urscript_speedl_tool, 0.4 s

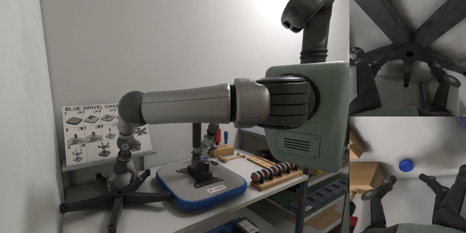R 219 510 1340, -18 92 35, -89 0 -46, 50, tips 0 -35 145, 23 103 129, 0 33 147, -23 102 129. L -261 467 829, -20 96 21, -71 0 -70, 91, tips 0 55 145, 23 -96 135, 0 -54 147, -23 -102 129. Base. Camera 568, 0 17 99, 100 2 0

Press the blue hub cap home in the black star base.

speedl(in_tool([0.004, 0.000, 0.017, 0.00, 0.00, 0.00]), a=5) # right
rq_move(153) # right
set_thumb([0.000, 0.000, 0.000]) # right
set_index([0.000, 0.000, 0.000]) # right
set_middle([0.000, 0.000, 0.000]) # right
set_ring([0.000, 0.000, 0.000]) # right
speedl(in_tool([0.000, 0.000, 0.000, 0.00, 0.00, 0.00]), a=5) # left
rq_move(70) # left
set_thumb([0.000, 0.000, 0.000]) # left
set_index([0.000, 0.000, 0.000]) # left
set_middle([0.000, 0.000, 0.000]) # left
set_ring([0.000, 0.000, 0.000]) # left
set_base([0.000, 0.000, 0.000])
